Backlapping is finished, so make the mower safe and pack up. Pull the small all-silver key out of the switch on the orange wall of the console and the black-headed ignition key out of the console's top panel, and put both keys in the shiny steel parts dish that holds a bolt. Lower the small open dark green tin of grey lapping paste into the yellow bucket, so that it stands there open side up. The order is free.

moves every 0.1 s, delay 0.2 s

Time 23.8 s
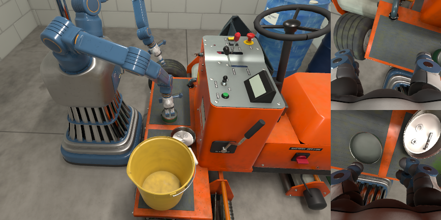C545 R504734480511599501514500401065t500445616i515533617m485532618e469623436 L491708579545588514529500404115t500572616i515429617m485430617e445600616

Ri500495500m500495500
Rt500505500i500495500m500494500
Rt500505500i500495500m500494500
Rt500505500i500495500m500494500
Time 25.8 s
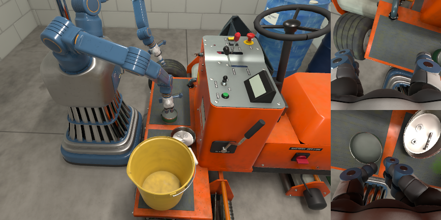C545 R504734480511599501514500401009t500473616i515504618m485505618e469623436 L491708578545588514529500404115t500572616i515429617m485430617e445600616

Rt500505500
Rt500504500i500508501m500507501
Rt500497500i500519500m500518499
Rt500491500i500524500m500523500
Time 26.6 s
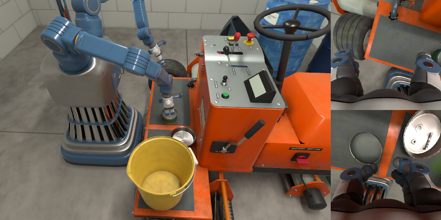C545 R504734480511599501514500401032t500470616i515525618m485526619e469623436 L491708578545588514529500404115t500572616i515429617m485430617e445600616

Rt500478499i500523499m500518500
Rt500479500i500520500m500521500
Rt500478499i500521499m500523499
Rt500483500i500518500
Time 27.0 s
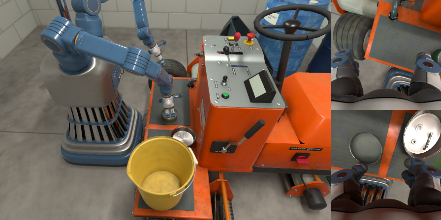C545 R504734480511599501514500401076t500449616i515548618m485548618e469623436 L491708578545588514529500404115t500572616i515429617m485430617e445600616

Rm500511499
hold
Rt500498499i500504499m500503500
R499503504500499500500i500502499
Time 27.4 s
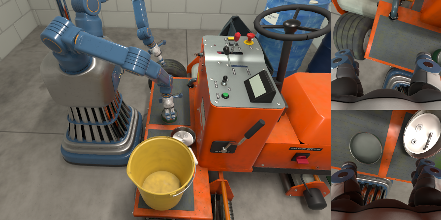C545 R504734480511599501514500401115t500430616i515568618m485568618e469623436 L491708578545588514529500404115t500572616i515429617m485430617e445600616

R499508510500497500500m500501500
R500514517500495500500
R500518523500494500500
R500520525500493500500
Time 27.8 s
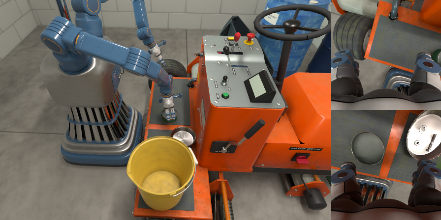C545 R504736483511599502517500401115t500429616i515570617m485570618e469624437 L491708578545588514529500404115t500572616i515429617m485430617e445600616

R499519524500493500500
R499515519500495500500
R500510513500496500500
R500505507
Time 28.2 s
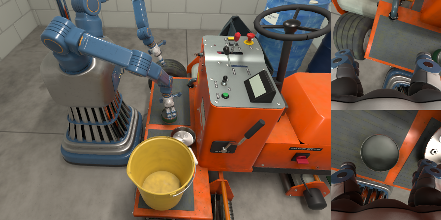C545 R504745493510599503527500404115t500429616i515570617m485570618e470633447 L491708578545588514529500404115t500572616i515429617m485430617e445600616

hold
hold
R500507501
R501515502
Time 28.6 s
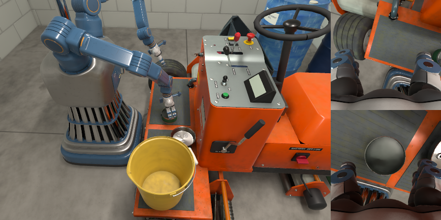C545 R504747496510599503529500404115t500429616i515570617m485570618e469636451 L491708578545588514529500404115t500572616i515429617m485430617e445600616

R502520502
R502522502
R501522502
R502520502
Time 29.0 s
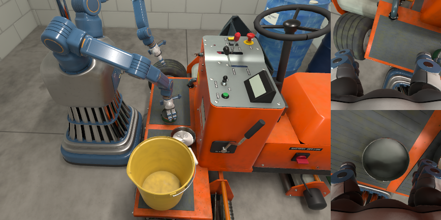C545 R504754497510599503529500404115t500429616i515570617m485570618e468641454 L491708578545588514529500404115t500572616i515429617m485430617e445600616

R502516501
R501513500
R501507500
R500503500
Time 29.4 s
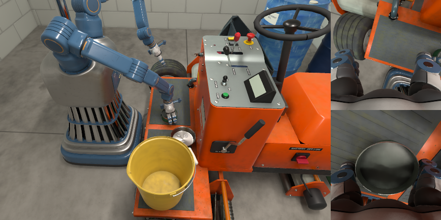C545 R505762497510599503529500404115t500428615i515570617m485571617e464650459 L491708578545588514529500404115t500572616i515429617m485430617e445600616

Rt500501501
hold
Rt500506503i500497502m500496502
Rt500508504i500496502m500495502
hold
Rm501495502
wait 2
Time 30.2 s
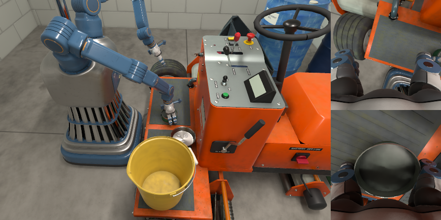C545 R505763497510599503529500404115t500428616i515570618m484571617e463651459 L491708578545588514529500404115t500572616i515429617m485430617e445600616

R499498499t500503501i500498501m500498501
R499493498t500501500i500501500m500501500
R500491498t500499500i499500500
R500491498i499500500
R500494499i500499500
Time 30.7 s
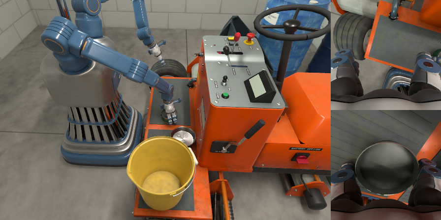C545 R505761497510599503529500404115t500429616i515571618m484571617e464649458 L491708578545588514529500404115t500572616i515429617m485430617e445600616

hold
Ri501501500m500499500
hold
Rt500502500i500498499m500497500
Rt500505500i500494500m500495500
Rt500505500m500495500
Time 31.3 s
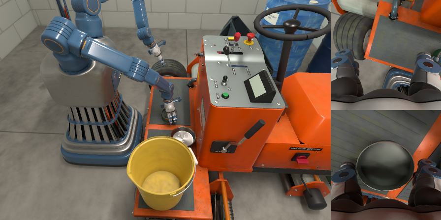C545 R505759497510599503529500404115t500428615i515571618m484570617e465647457 L491708578545588514529500404115t500572616i515429617m485430617e445600616

Rt500505500i500497499m500496500
Rt500505500i500496500m500496500
Rt500505500i500496500m500496500
Rt500499500i500496500m500496500
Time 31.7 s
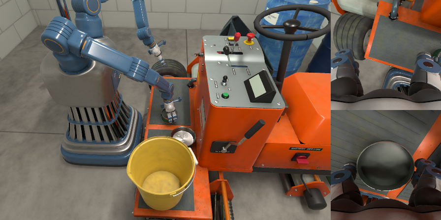C545 R505759497510599503529500404108t500434616i515564618m484564618e465647457 L491708578545588514529500404115t500572616i515429617m485430617e445600616

Rt500498500i500496500m500496500
Ri500496500m500496500
Ri500496500m500496500
Ri500496500m500499500
Ri500496500m500501500
Rt500504501i500498500m500498500
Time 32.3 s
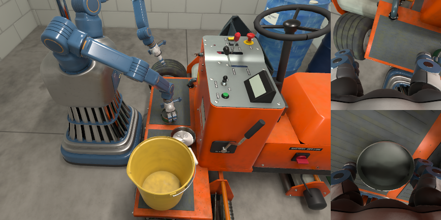C545 R505759497510599503529500404102t500433616i515557617m484559618e465647457 L491708578545588514529500404115t500572616i515429617m485430617e445600616

Rt500512503i500493501m500491501
Rt500520503i500487501m500485501
Rt500520503i500485501m500485501
Rt500519502i500484500m500483500
hold
Ri499483501
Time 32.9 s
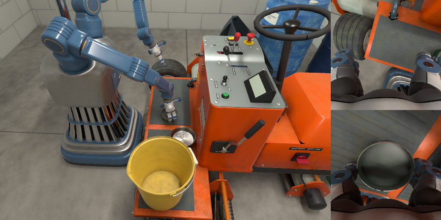C545 R505759497510599503529500404096t500438617i516557618m484557618e465647457 L491708578545588514529500404115t500572616i515429617m485430617e445600616

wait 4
R500499500
hold
hold
R500493500
R500487500
R500481499i500483500m502483501
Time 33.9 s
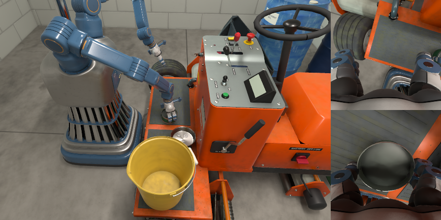C545 R505759497510599503529500404096t500439617i515557618m484557618e465647457 L491708578545588514529500404115t500572616i515429617m485430617e445600616

R499475498 L499499500
R499468491500502500500
R498463482500504500500
R496464471500507500500
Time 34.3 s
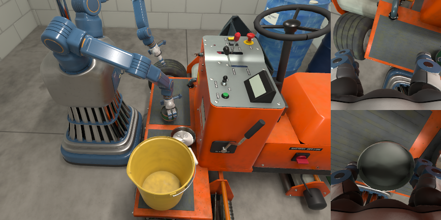C545 R505750496510599503529500404096t500439617i516557618m484558618e468640454 L491708578545588513529500404115t500572616i515429617m485430617e445600616

R494466463500509501500e499469460
R494466459500510501500e495470459
R494465458500510500500e494467464
R494465460500510500500e491467466
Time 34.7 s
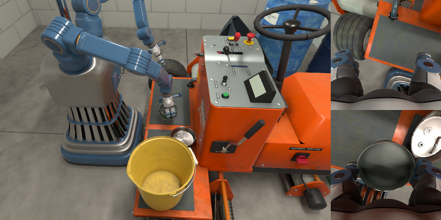C545 R503735482510599502518500402096t500439617i516557618m485558618e470626440 L491708578545588514529500404115t500572616i515429617m485430617e445600616

R494465460500510500500e488465467
R495464461500510500500e485467469 L500499500
R495463462500510500500e483466472
R495463462500510501500
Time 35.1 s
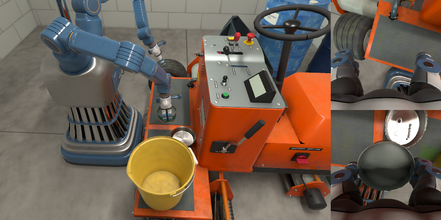C545 R500720464511599500502500400096t500439617i516557618m485558618e465611424 L491707578545588513529500404115t500572616i515429617m485430617e445600616

R496462463500510501500
R496460464500510500500
R496460465500510500500t500516502i498483500m501482500
R496461464500510500500
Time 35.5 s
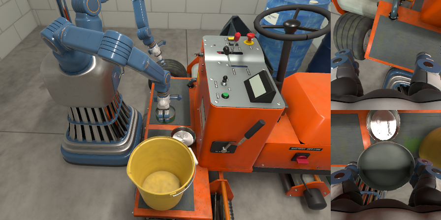C545 R498704448510599499487500401096t500439617i516557618m485558618e457596412 L491708578545588514529500404115t500572616i515429617m485430617e445600616

R496462463500511500500
R496467459500511500500
R496473456500511501500
R496480452500511501500e475490484
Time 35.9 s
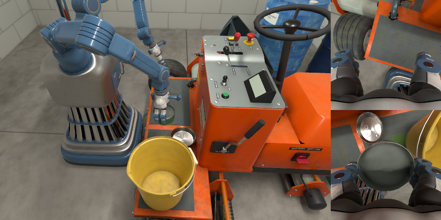C545 R496688432510599497471500404096t500439617i515556618m484557618e445581405 L491708578545588514529500404115t500572616i515429617m485430617e445600616

R495486450499511500500
R494491448499512500500
R495495448500512500500
R496499448500511500500
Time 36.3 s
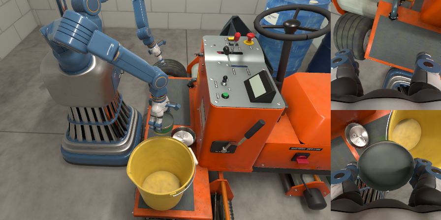C545 R494681410509599495455500411096t500439617i515556618m484557618e434575399 L491707578545588514529500404115t500572616i515429617m485430617e445600616

R495502450500510500500
R495503456500509500500
R496503464499507500500
R498502474499505500500
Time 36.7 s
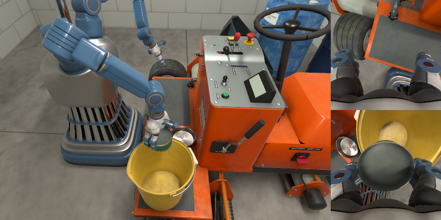C545 R492682388508600495441500419096t500439617i515556618m484557618e428578393 L491708578545588514529500404115t500572616i515429617m485430617e445600616

R498501483500503500500
R499499491
hold
R500498501499500499500
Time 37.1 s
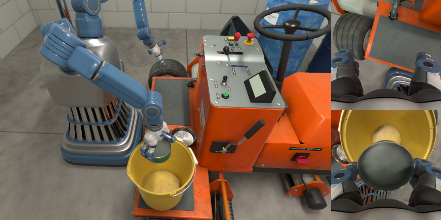C545 R491683378507600494436500423096t500439617i515556618m484557618e426582391 L491707578545588514529500404115t500572616i515429617m485430617e445600616

hold
hold
R499505500
R499514500
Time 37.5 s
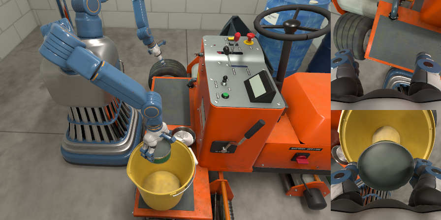C545 R491684378508599493436500423096t500439617i515556618m484557618e426582391 L491707578545588514529500404115t500572616i515429617m485430617e445600616

R498525500
R498532500500501500500
R498540501
R499546500
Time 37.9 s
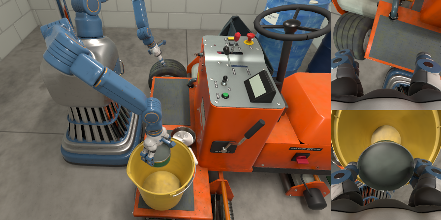C545 R490692378508599493436500424096t500439617i515556618m484557618e427587390 L491708578545588514529500404115t500572616i515429617m485430617e445600616

R499549500
R499548500
R500547501
R500548501
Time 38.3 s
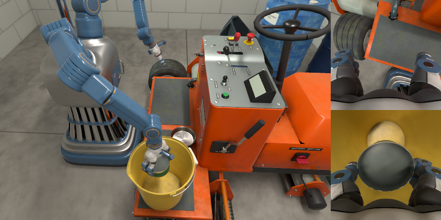C545 R490714378508599493435500424096t500439617i515556618m484557618e432602389 L491707578545588514529500404115t500572616i515429617m485430617e445600616

R500548500
R499547500
R499543500
R500537500
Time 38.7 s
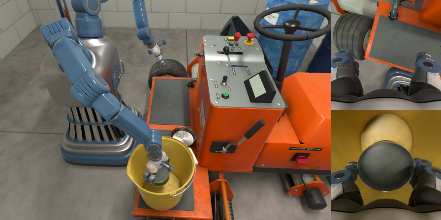C545 R490736378508599493435500424096t500439617i515556618m484557618e435621392 L491707578545588514529500404115t500572616i515429617m485430617e445600616

R500528499
R500521500
R500515500
R500511500
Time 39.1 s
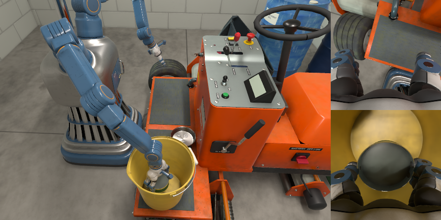C545 R490752378508599493435500424096t500439617i515556618m484557618e436639398 L491707578545588514529500404115t500572616i515429617m485430617e445600616

R500509499
R500508500
R500504500
hold
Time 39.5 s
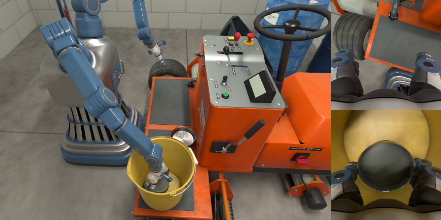C545 R490757378508599493435500424096t500439617i515556618m484557618e436647403 L491707578545588514529500404115t500572616i515429617m485430617e445600616

hold
R500501500t500512502i498487501m502486501
Rt500504501i499496501m500495501
Rt500499500i500501500m500501500
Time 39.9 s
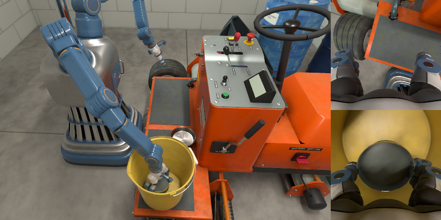C545 R490758378508599493435500424096t500438617i515556618m484557618e437648404 L491708578545588514529500404115t500572616i515429617m485430617e445600616

Ri500501500m500501500
Rt500499500i500502500m500502500
Rt500498500i500502500m500502500
Rt500495500i500507500m500507500
Rt500494500i500512500m500511500
Ri500510500
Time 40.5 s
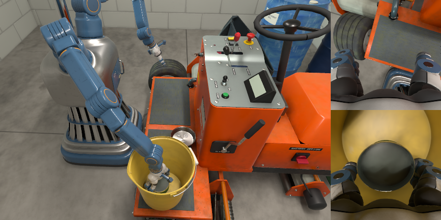C545 R490758378508599493435500424102t500435616i516559618m484560618e437649404 L491708578545588514529500404115t500572616i515429617m485430617e445600616

hold
R500498500t500499500
R500491500t500499500
R500484500m501499500
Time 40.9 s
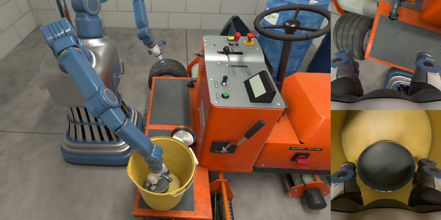C545 R490758378508599493435500424115t500429616i516571618m484571617e437649404 L491708578545588514529500404115t500572616i515429617m485430617e445600616

R499477500
R499470500
R500461499
R500454500
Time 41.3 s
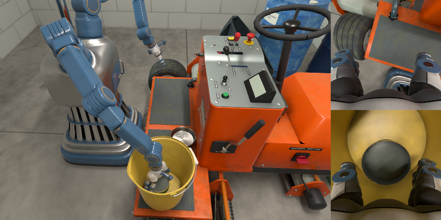C545 R490752378508599493435500424115t500428616i516571618m485570618e436641399 L491708578545588514529500404115t500572616i515429617m485430617e445600616

R500450500
R500448500
R500447500
R500447500
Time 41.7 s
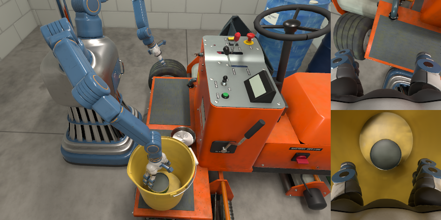C545 R490733378508599493435500424115t500428616i516571618m485570617e435621392 L491708578545588514529500404115t500572616i515429617m485430617e445600616

R500447500
R500448500
R500454500
R500463500
